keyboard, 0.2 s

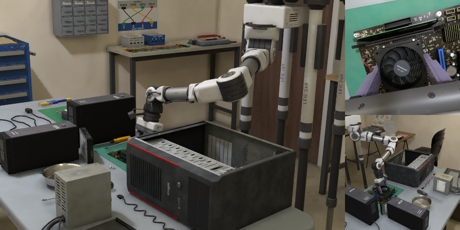R -102 694 1873, -21 96 -16, -64 -1 77, 73. Base. Camera 731, 0 28 96, 100 -1 0

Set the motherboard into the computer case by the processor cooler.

> r16 x10
